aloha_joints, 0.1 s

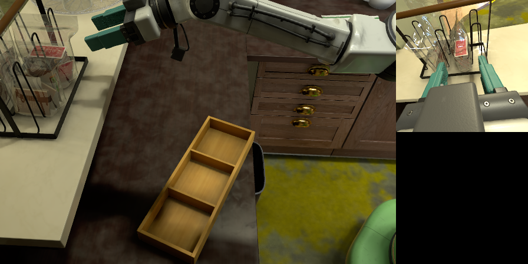R joints -87 82 70 61 -52 -34 -22, 842 645 1224, 71 63 -33, 66 -75 0, 58. Torso joints 500. Camera 321 962 1605, 43 -50 -75, -76 -65 1
[-1.514, 1.426, 1.230, 1.063, -0.906, -0.599, -0.378, 0.62, 0.500]

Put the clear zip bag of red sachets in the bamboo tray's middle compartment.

[-1.439, 1.397, 1.192, 0.907, -0.944, -0.473, -0.257, 0.62, 0.501]
